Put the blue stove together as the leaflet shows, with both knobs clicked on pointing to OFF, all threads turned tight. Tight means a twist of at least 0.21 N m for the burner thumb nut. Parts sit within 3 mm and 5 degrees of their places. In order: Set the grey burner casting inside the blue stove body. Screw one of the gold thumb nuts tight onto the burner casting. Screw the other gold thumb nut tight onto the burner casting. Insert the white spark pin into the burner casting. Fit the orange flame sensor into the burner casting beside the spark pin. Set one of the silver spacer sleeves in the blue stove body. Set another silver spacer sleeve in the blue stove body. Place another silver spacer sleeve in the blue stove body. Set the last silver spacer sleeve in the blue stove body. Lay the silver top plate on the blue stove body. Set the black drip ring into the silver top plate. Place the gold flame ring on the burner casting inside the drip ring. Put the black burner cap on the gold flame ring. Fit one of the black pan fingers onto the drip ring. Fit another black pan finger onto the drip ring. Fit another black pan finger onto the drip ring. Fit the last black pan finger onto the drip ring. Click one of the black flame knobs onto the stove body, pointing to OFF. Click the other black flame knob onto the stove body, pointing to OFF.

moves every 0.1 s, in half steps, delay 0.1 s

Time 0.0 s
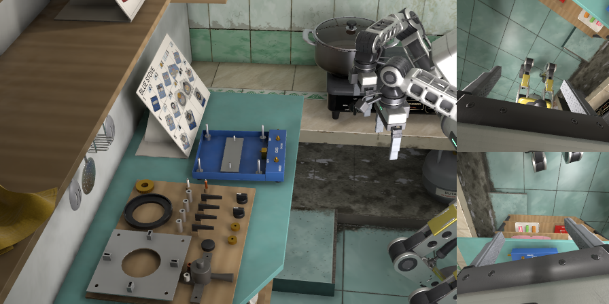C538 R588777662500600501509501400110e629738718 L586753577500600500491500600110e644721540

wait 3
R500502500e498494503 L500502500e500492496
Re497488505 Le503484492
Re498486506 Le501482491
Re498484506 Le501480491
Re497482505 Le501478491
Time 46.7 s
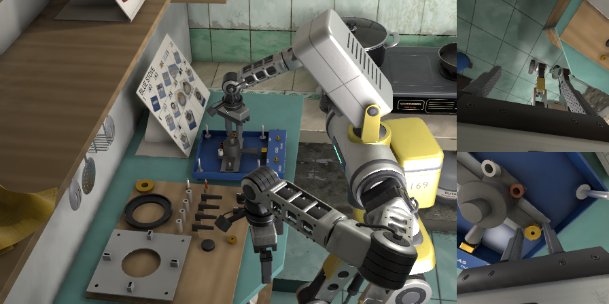C538 R486826692501600500415501553036e551740683 L500759484500600500490500600110e552707434

R500500500500388500500
R500500500500388500500
R500500500500388500500
R500500500500388500500
R500500500500388500500
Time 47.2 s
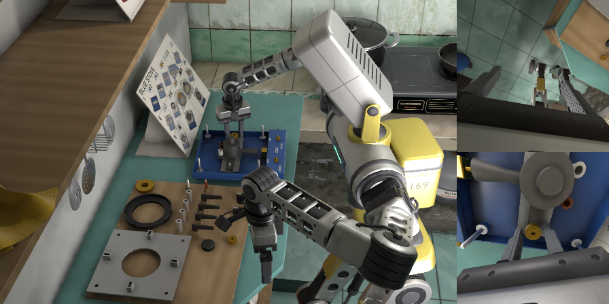C538 R486826691501600500412500453036e551740683 L500759484500600500490500600110e552707434

R500500500500394500500
R500498500500434500500
hold
R500500500500496500500
hold
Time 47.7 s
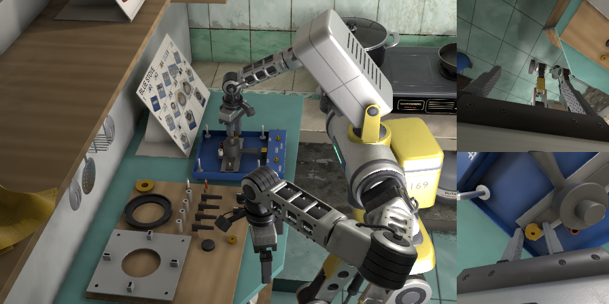C538 R486825691500600500446500416036e551740683 L500759484500600500490500600110e552707434

hold
R500500500500502500483
hold
hold
hold
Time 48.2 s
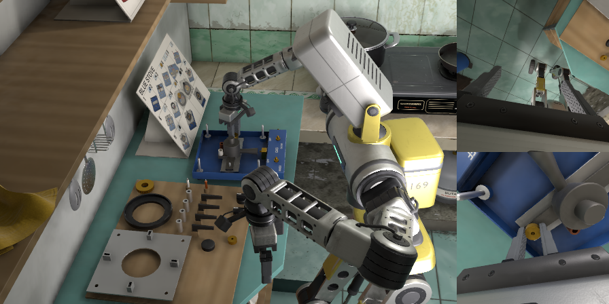C538 R486826691500600500446500416025e551740683 L500759484500600500490500600110e552707434

R500500500500508500500
R500500500500546500493
R500500500500588500500
R500500500500608500500
R500500500500612500500
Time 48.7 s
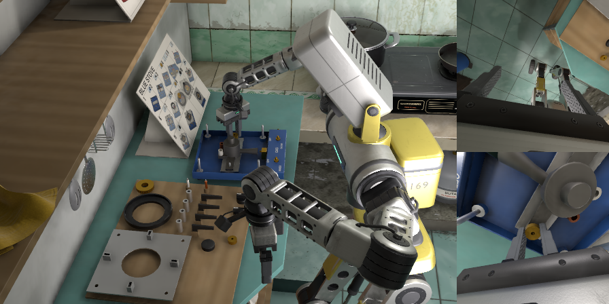C538 R486826691500600500415500448025e551740683 L500759484500600500490500600110e552707434

R502500501500612500500
R502500501500612500500
R502500501500612500500
R502500501500612500500
R502500501500614500500
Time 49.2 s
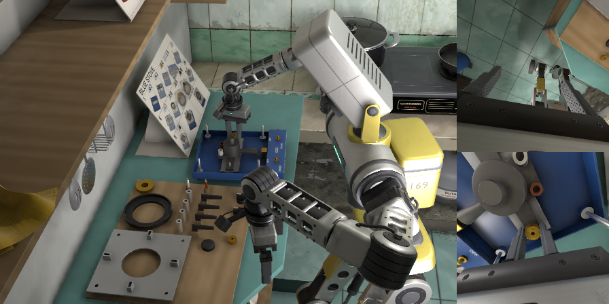C538 R486826691501600500418501557025e551740683 L500759484500600500490500600110e552707434

R502500501500614500500
R502500501500612500500
R502500501500612500500
R502500501500612500500
R502500501500612500500
